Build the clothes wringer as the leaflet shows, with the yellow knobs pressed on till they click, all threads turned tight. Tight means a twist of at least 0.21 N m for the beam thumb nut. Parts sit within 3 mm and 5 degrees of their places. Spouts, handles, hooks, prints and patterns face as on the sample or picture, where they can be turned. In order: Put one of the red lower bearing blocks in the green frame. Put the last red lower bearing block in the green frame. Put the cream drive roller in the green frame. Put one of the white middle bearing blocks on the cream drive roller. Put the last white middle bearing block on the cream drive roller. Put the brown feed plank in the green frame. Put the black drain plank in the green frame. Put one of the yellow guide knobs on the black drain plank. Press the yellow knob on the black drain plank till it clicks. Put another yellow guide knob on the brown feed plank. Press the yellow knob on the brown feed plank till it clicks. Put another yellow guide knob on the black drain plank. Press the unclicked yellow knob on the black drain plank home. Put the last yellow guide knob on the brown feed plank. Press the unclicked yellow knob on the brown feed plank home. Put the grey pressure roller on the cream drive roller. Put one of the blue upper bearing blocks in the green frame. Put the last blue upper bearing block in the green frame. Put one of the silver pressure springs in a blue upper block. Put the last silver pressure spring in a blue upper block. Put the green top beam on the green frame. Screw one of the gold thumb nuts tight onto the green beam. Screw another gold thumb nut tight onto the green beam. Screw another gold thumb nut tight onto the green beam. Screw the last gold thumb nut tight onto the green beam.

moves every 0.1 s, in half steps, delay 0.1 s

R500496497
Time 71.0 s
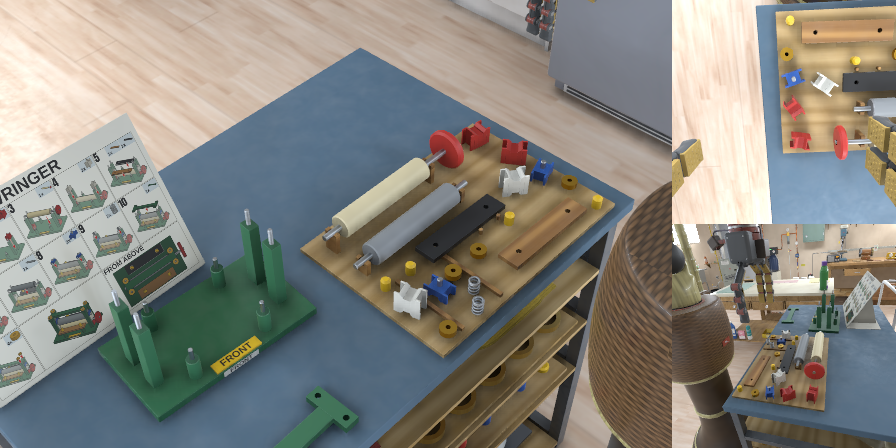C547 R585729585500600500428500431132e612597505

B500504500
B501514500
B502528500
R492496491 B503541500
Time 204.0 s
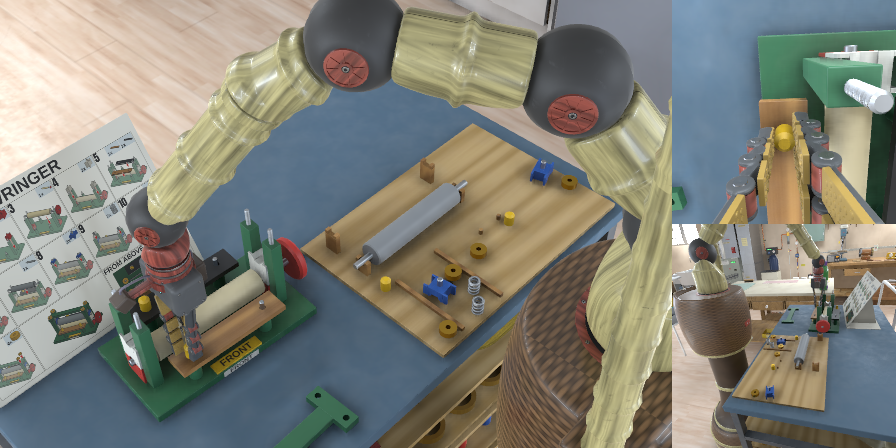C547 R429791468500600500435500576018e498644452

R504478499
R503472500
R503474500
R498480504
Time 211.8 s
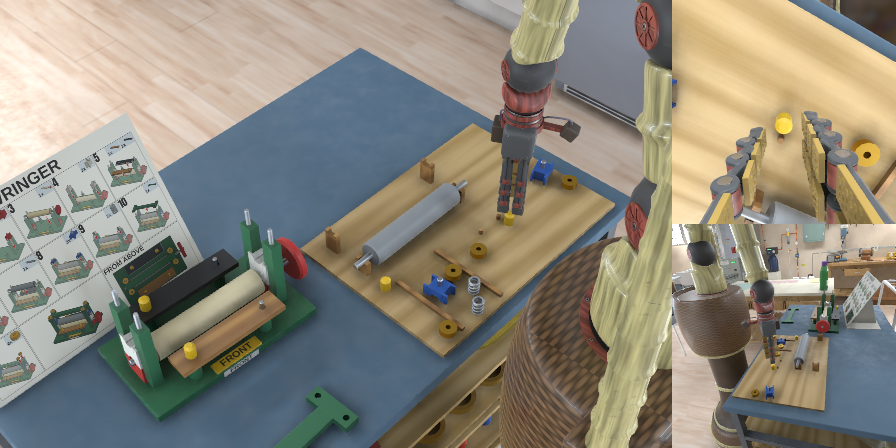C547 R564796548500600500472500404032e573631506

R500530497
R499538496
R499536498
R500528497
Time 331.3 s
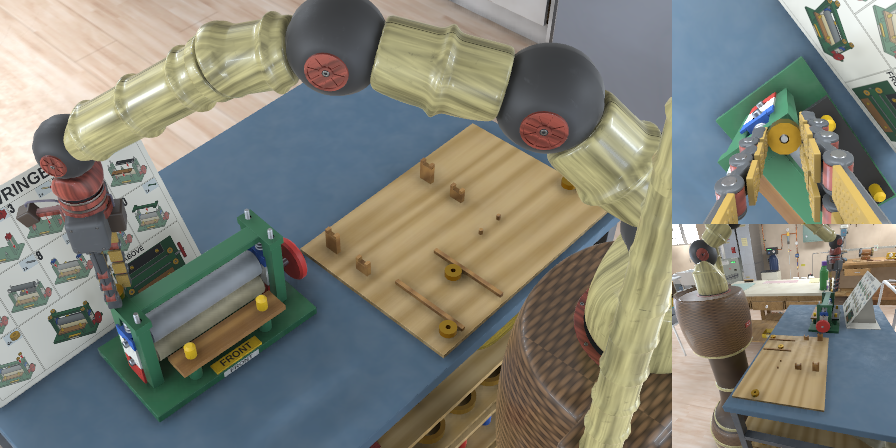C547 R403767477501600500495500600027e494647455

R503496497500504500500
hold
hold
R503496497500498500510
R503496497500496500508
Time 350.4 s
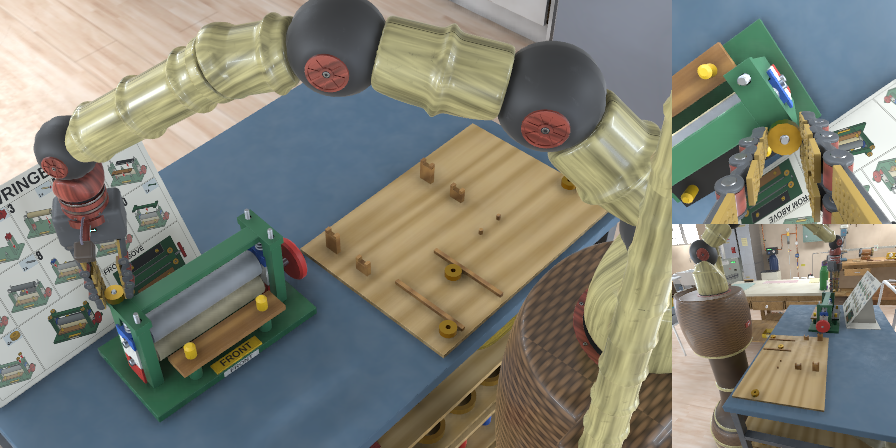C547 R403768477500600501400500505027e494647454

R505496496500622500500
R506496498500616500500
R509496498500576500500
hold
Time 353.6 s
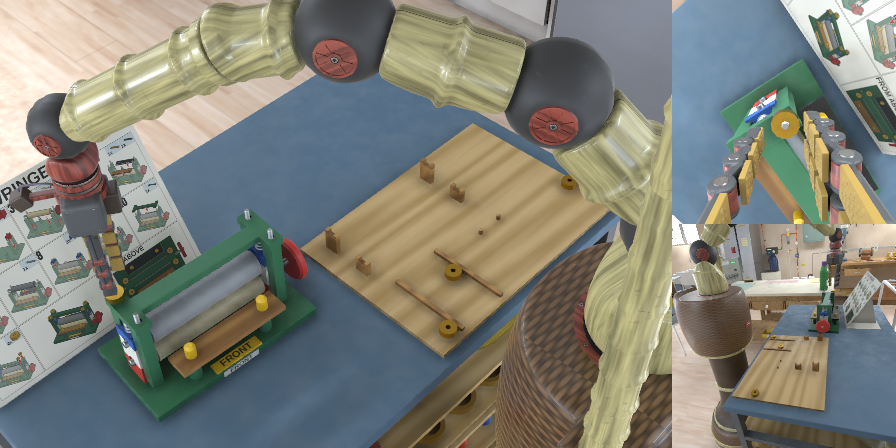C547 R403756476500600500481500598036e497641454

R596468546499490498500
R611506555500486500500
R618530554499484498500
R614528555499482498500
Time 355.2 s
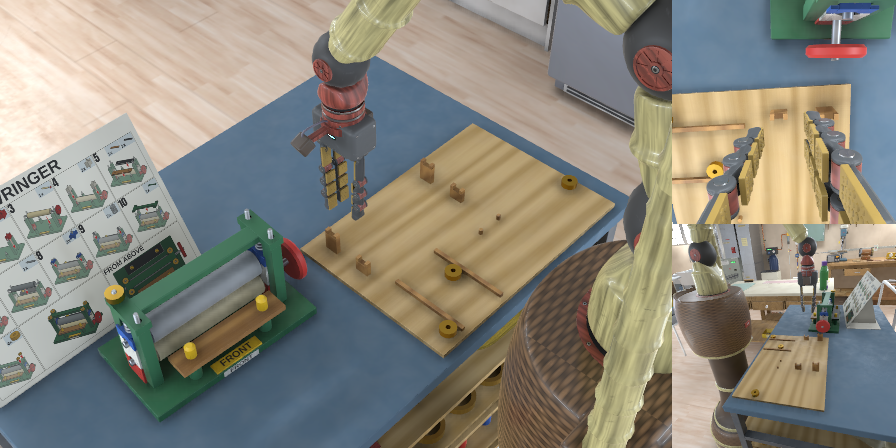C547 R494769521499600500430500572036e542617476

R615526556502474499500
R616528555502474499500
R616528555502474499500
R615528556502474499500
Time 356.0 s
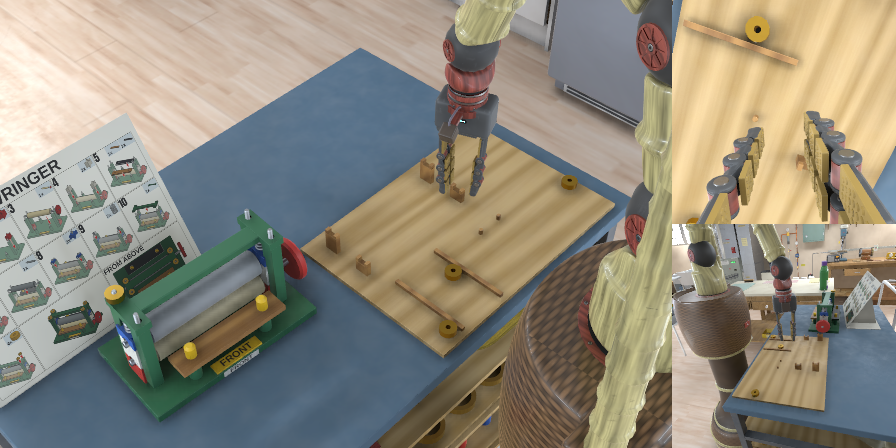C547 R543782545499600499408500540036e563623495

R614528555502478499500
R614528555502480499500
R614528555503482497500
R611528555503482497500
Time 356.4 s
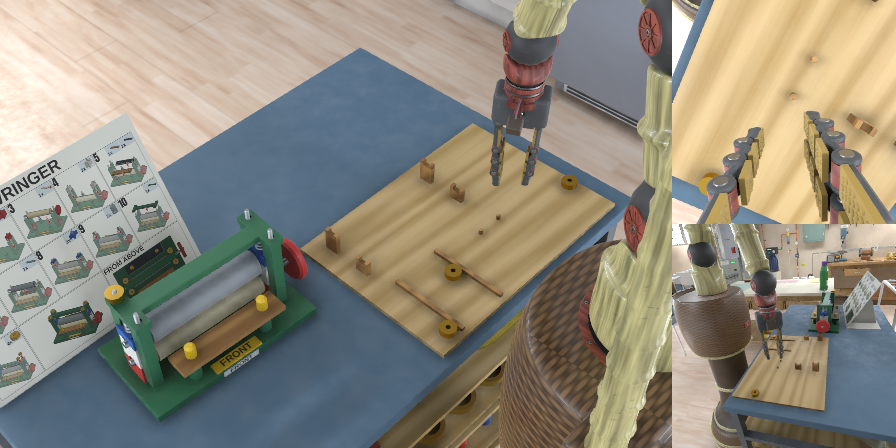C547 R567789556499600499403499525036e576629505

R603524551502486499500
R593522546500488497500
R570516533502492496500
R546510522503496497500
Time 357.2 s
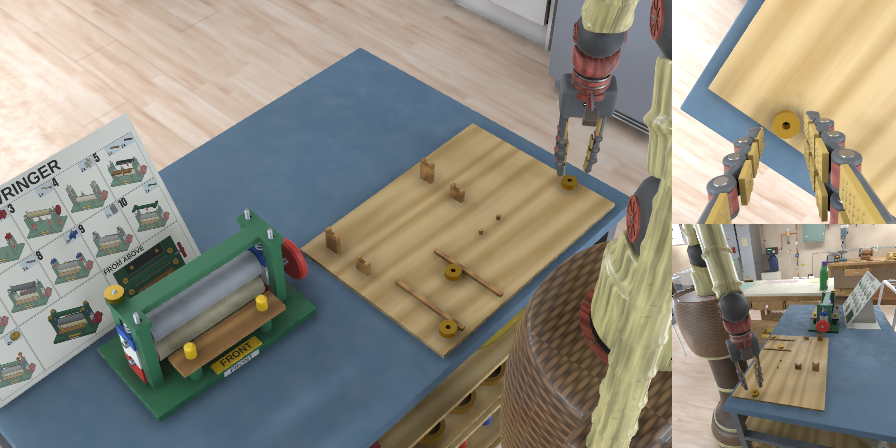C547 R596797571500600500401500512036e593639515

hold
hold
R497496497
R495496497
R497496497500498500500
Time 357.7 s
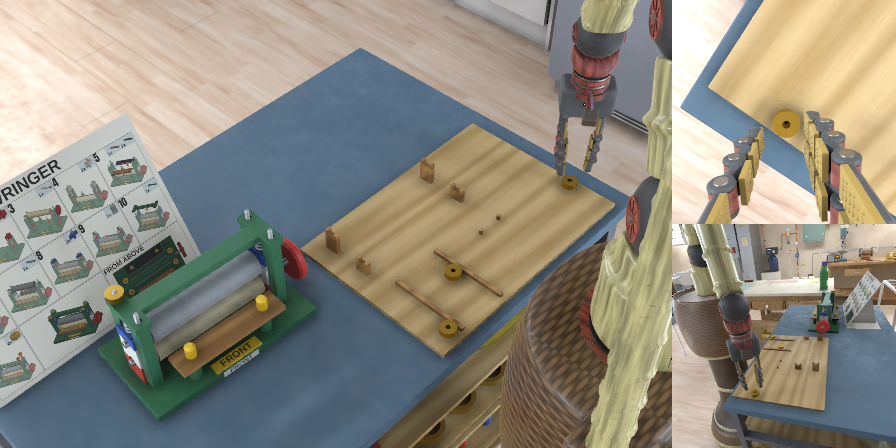C547 R595797571500600500401500512036e593639515

hold
R500496497500500500500
hold
R500504497500500500508
R500520497
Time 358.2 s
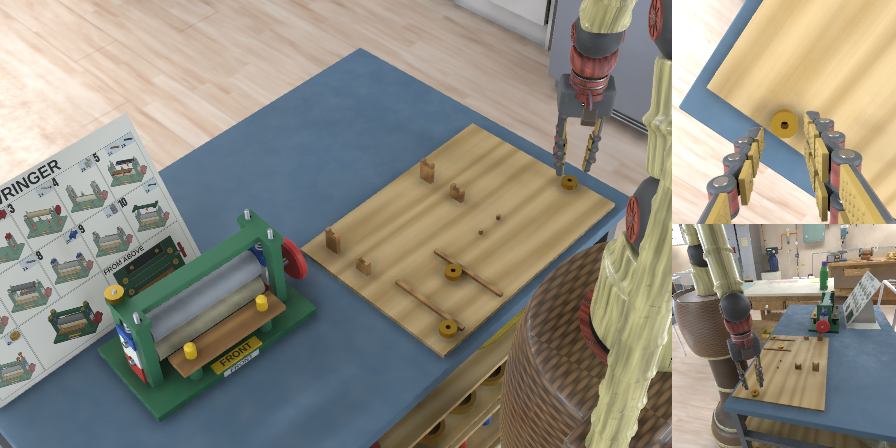C547 R595797571500600500401500511036e592639515

R500532497
R500538500
R500532500
R500524497
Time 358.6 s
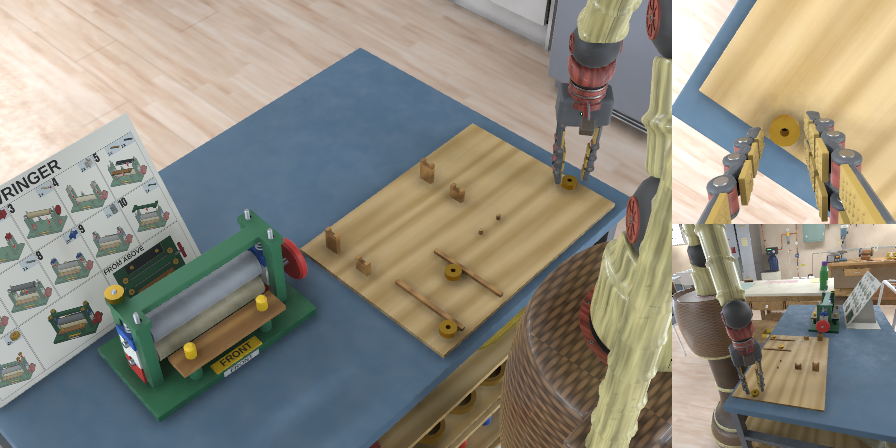C547 R595803571500600500401500511037e593644518

R500510497
hold
hold
hold
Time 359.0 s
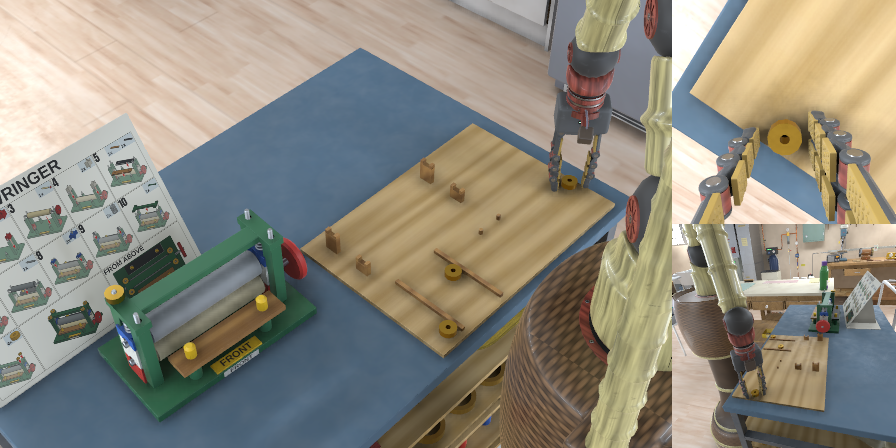C547 R595807571500600500401500511044e593647519

R500498497
hold
R499498496
R499498496
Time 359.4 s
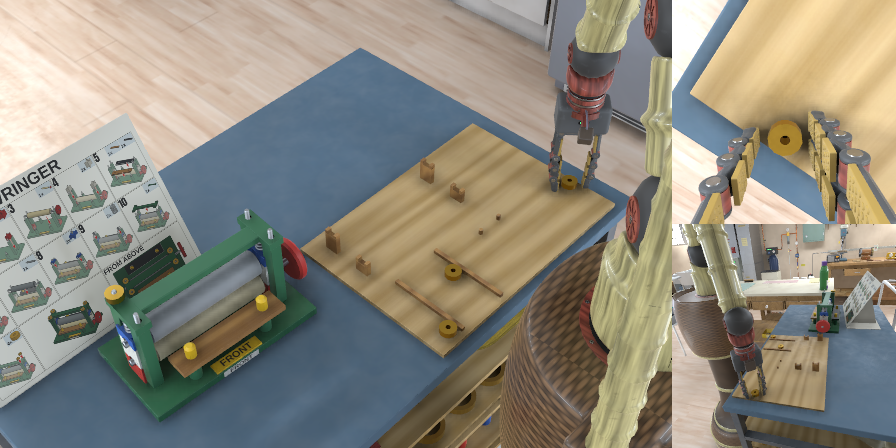C547 R595807571500600500401500511044e593647519

hold
hold
R500496497500500500475
hold
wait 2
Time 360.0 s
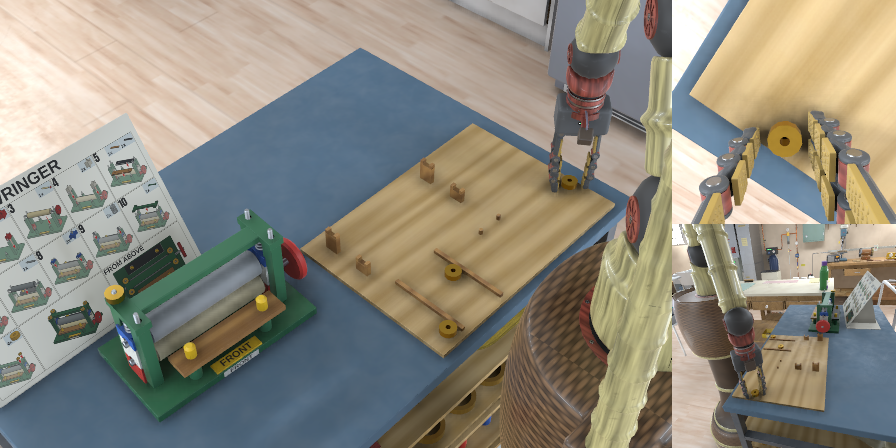C547 R595807571500600500401500511041e593647519

hold
hold
hold
hold
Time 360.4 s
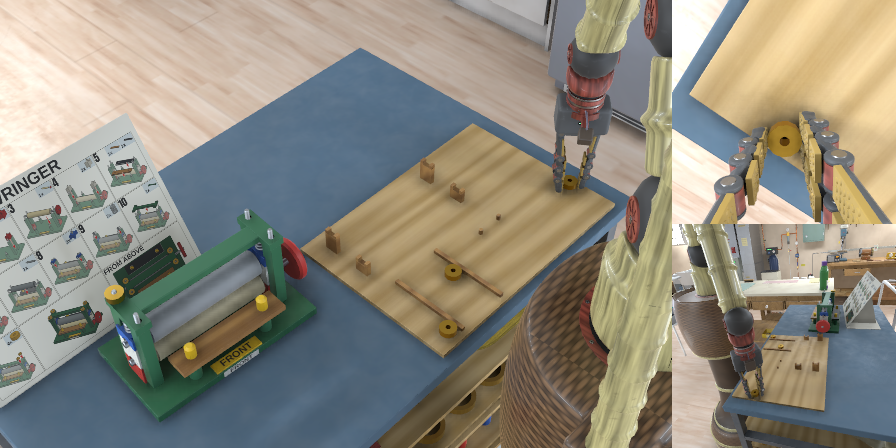C547 R595807571500600500401500511028e593647519

hold
hold
R500494497
R499482496
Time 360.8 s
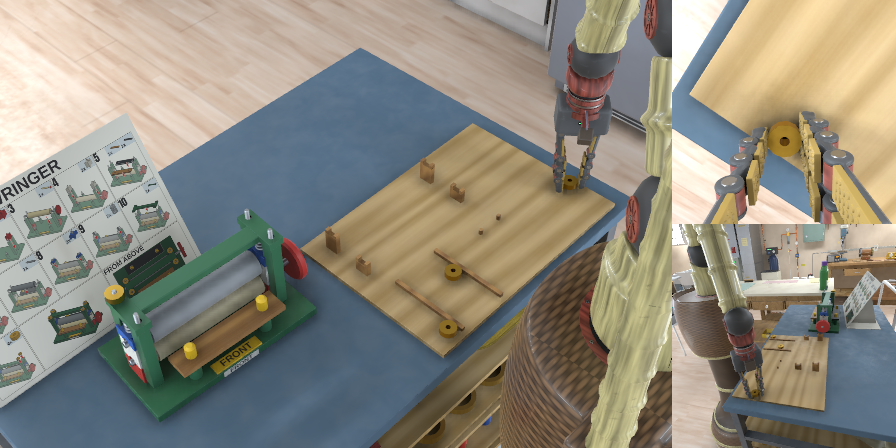C547 R595807571500600500401500511027e593647519

R495466494
R476448486500494500500
R452440472500484500500
R424444453500470500500
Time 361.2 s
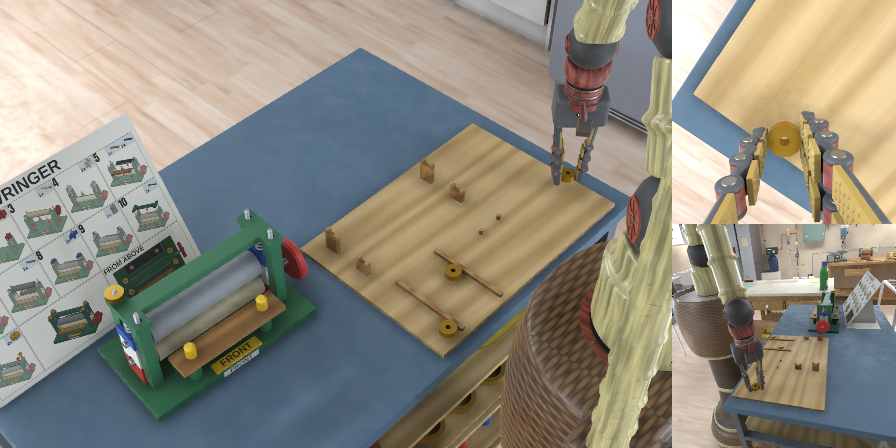C547 R592800569500600500400500508027e591642516

R403454440500458500500
R392464436498448501500
R392468436498440501500
R392470436498434501500
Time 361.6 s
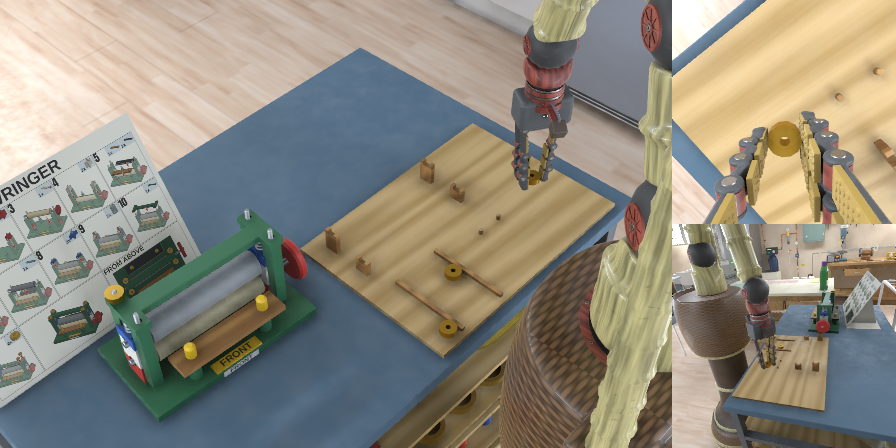C547 R571791557501600500403501476027e579631507

R390470434500430503500
R389470433500426503500
R390468434498422501500
R392468436498420501500
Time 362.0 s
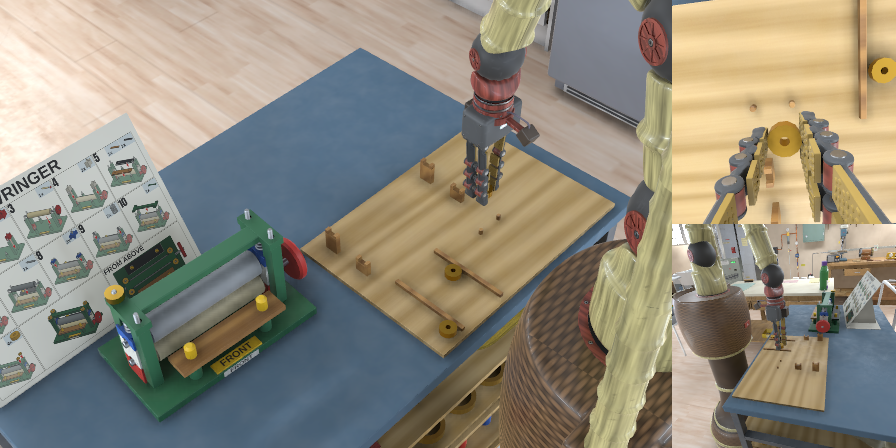C547 R545784542501600501434501425027e563623495

R393470437497420503500
R397472439497418503500
R401472441498418501500
R401472441500418503500
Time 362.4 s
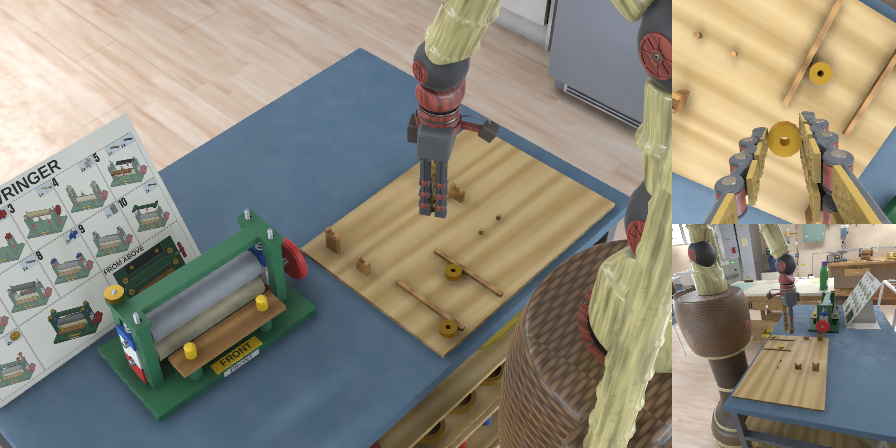C547 R525779530501600501480501402027e555620487

R402474443500418503500
R404472444498418501500
R404472444498418501500
R404472444497418503500
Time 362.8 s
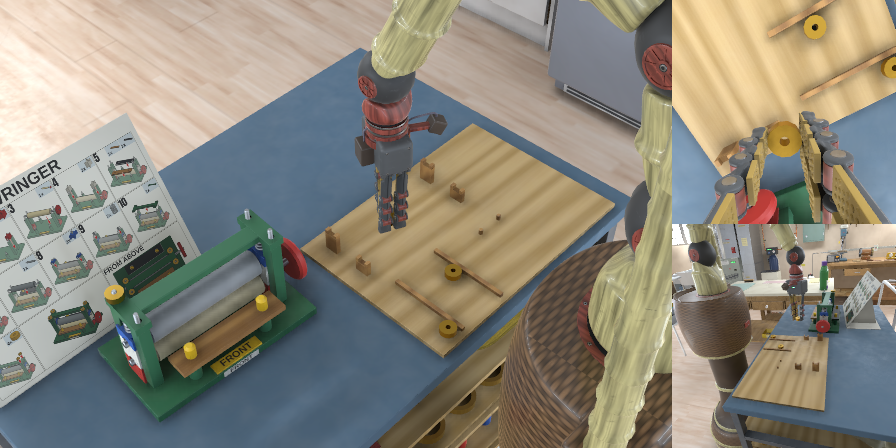C547 R504774518500600501538501408027e545617478

R404474444498420501500
R402472445498420501500
R401472444498418501500
R400470442500418503500
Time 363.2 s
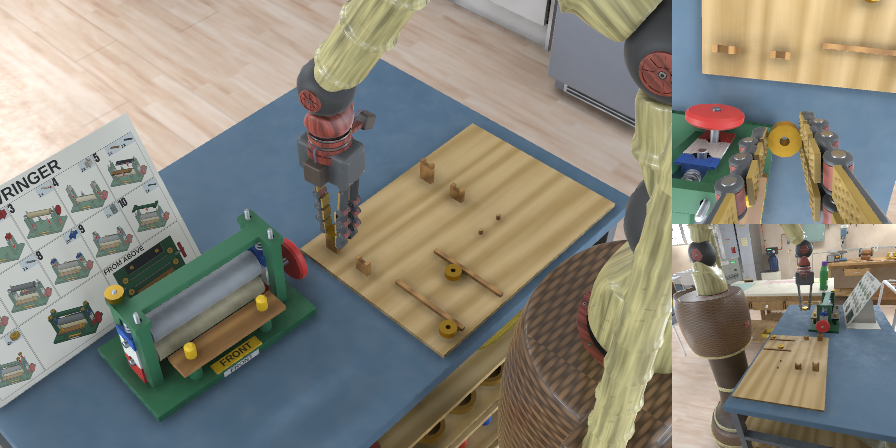C547 R484769506501600501583500445027e537617469

R397470442500418503500
R394470439498420501500
R391468439498420501500
R393470437498424501500
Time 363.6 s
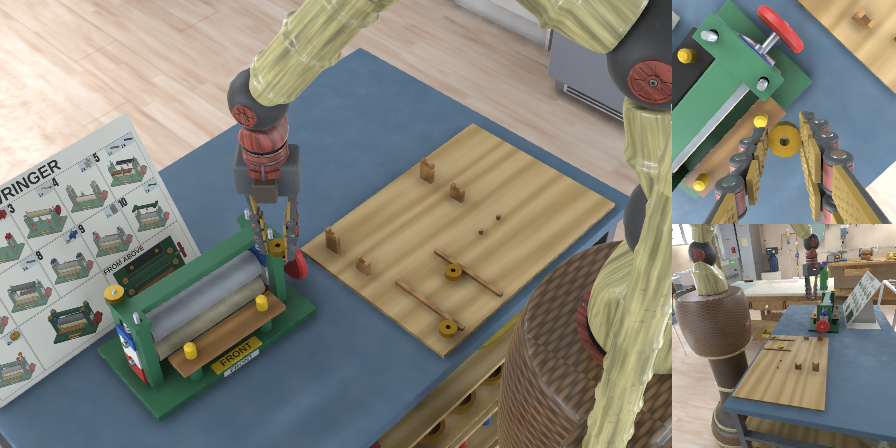C547 R461763493500600501600500501027e528618462

R393470437498428501500
R390468437498432501500
R392468436500438503500
R393472437500444503500
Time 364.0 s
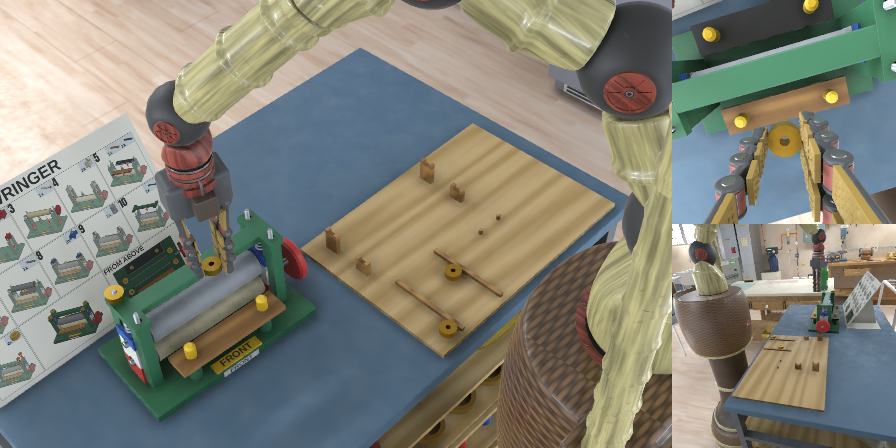C547 R437757479500600501586499551027e517622455

R397478439500450503500
R409500448498464501500
R430520458498480501500
R463534476500492503500
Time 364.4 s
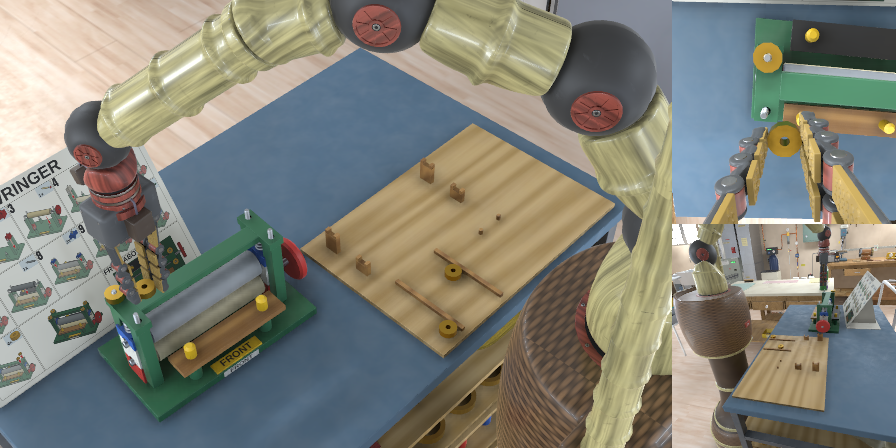C547 R416756467500600501565499576027e506630449

R488530494
R506518501500500503500
hold
hold
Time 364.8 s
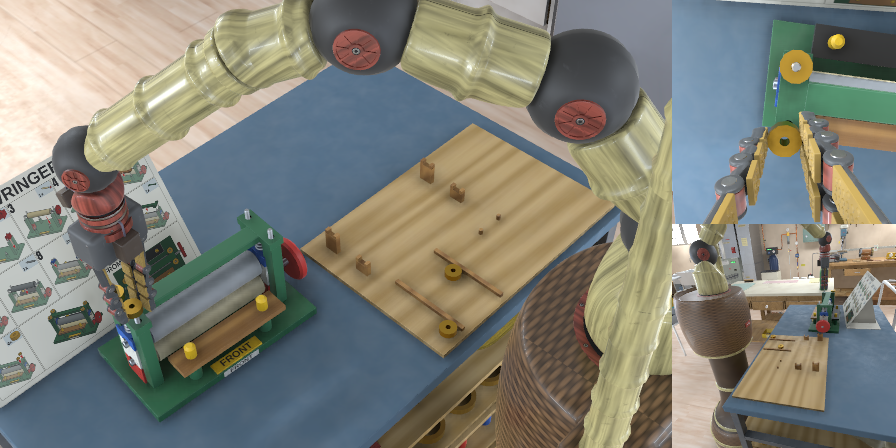C547 R412762465499600501563500577027e501635448

hold
hold
hold
R504494502
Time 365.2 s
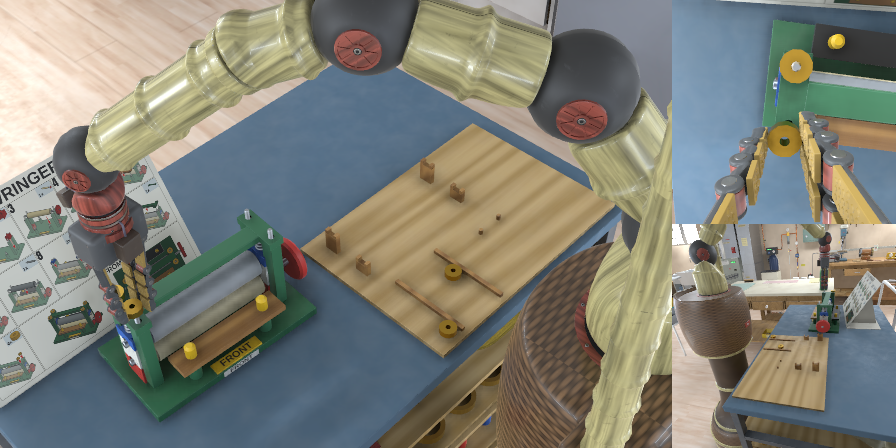C547 R412762465499600501563500577027e501636448

R505494503
hold
hold
hold
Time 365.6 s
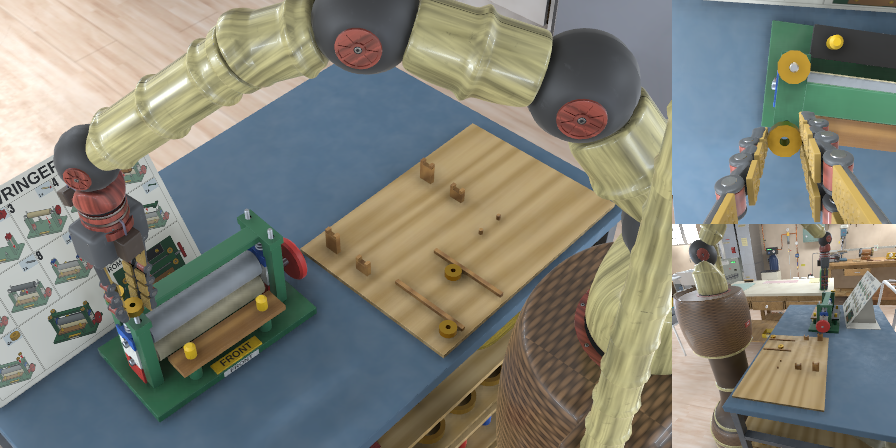C547 R413762465499600501564500577027e501635448

R503500500
R504504502
R506506501
R504506499
R504504499
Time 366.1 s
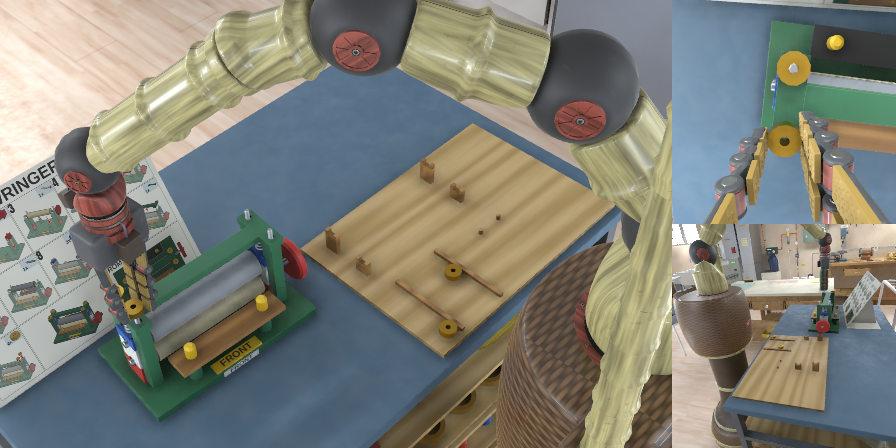C547 R413763465499600501564500577027e501636448

R503504500
hold
R504498499
hold
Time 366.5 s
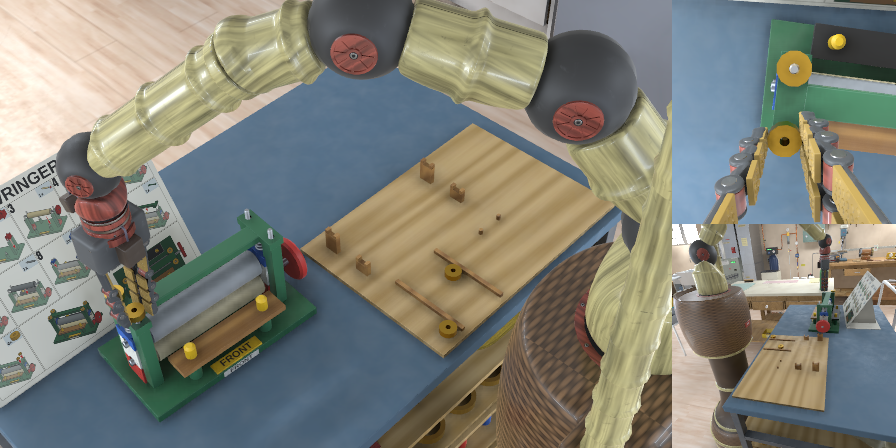C547 R412765465499600501564500577027e500637449

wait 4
R504494499
hold
hold
hold
R504500499
R504506499
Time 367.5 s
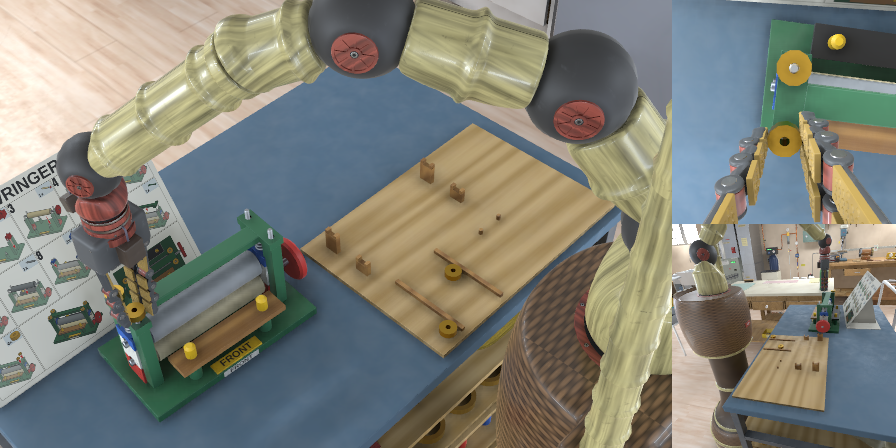C547 R413765465499600501564500577027e500637448

R504508499
R504508499498508501500
R504504499498548501500
R504500499498590501500
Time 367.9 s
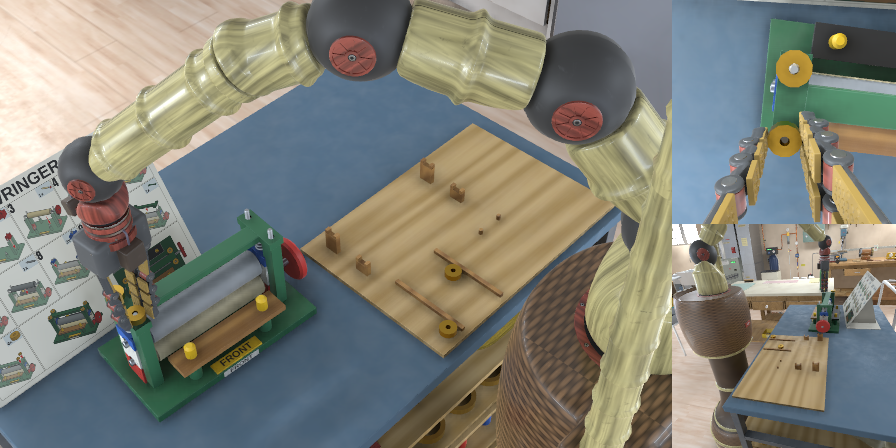C547 R413767465499600501568501573027e500638449

R506500498498612501500
R506500498498616501500
R505500496497618500500
R505500496497618500500
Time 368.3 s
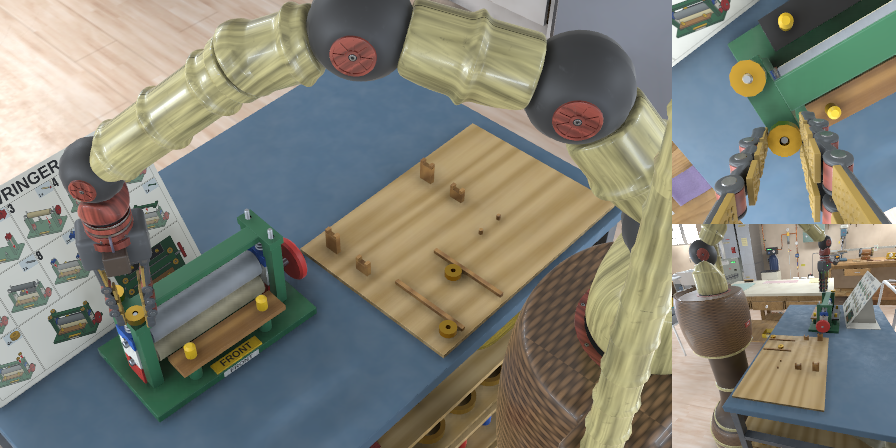C547 R413767465499600501599501513027e500638449

R505500496498618501500
R505500496498616501500
R505500496498616501500
R505500496498618501500
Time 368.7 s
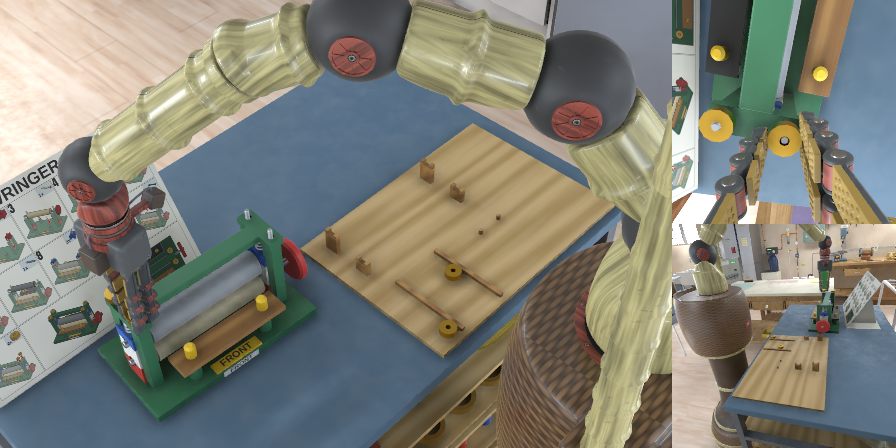C547 R413767465499600501575501433027e500638449

R505500496498618501500
R505500496498618501500
R505500496498616501500
R505500496498616501500
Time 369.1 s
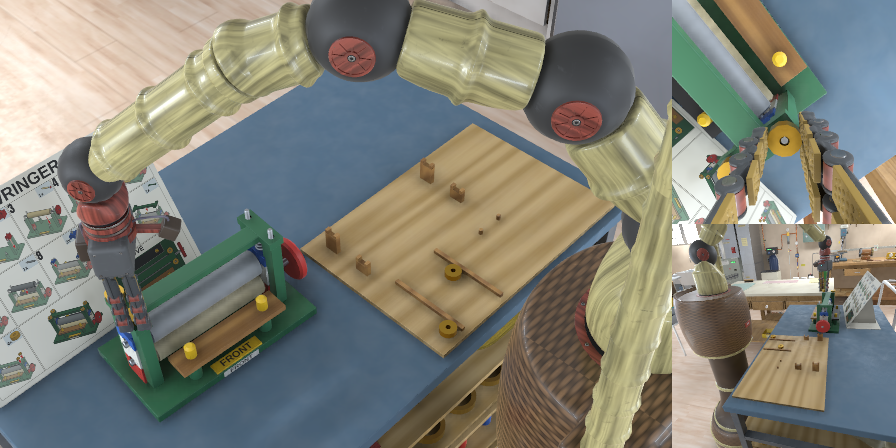C547 R413767465499600501499501400027e499638449

R503500497498618501500
R503500497498618501500
R503500497500618503500
R503500497500618503500
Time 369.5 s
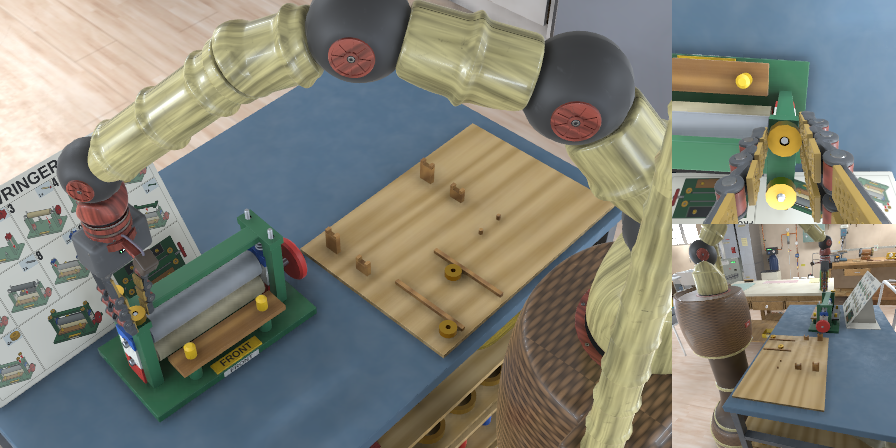C547 R413767465500600501417501444027e499638449

R503500497498616504500
R503500497498616504500
R503500497498618501500
R503500497498618501500
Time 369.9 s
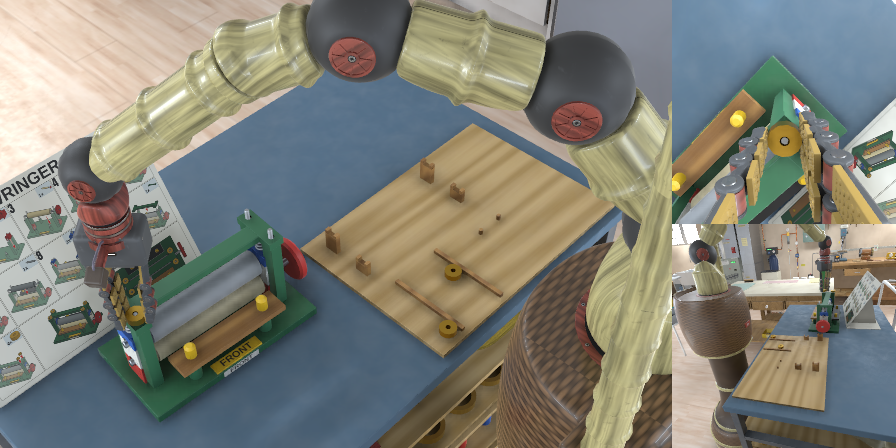C547 R413767465499600501401499515027e499638449

R503500497500618503500
R503500497500618503500
R503500497500616503500
R503500497498608501500
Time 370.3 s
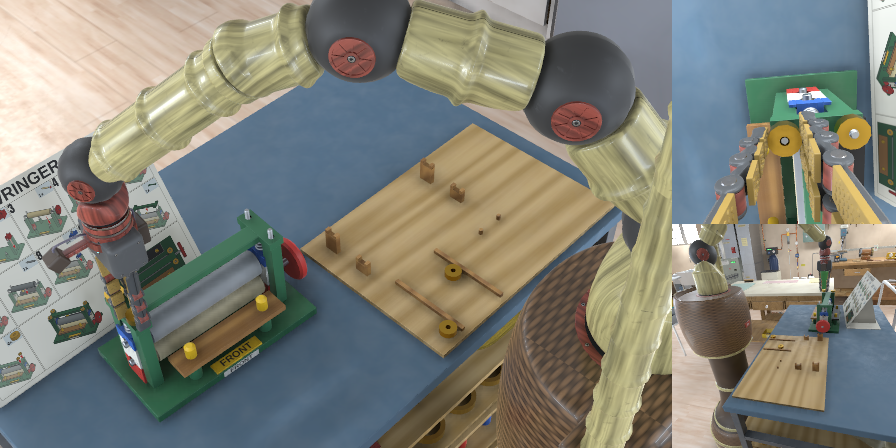C547 R413767465499600501447499585027e499638449

R503500497498570501500
R504500499500528500500
hold
hold
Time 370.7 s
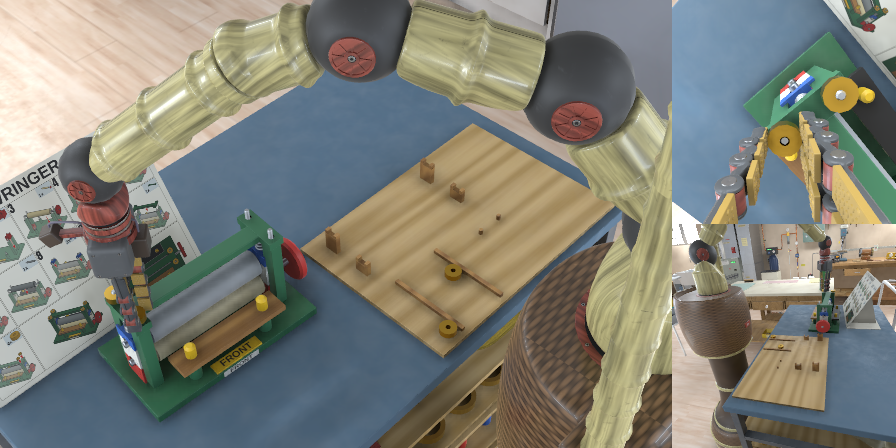C547 R413767465499600501496499600027e499638449

R504500499500500500510
R504500499500496500508
R504500499500488500500
R504500499500474500500
R502496499500438500500
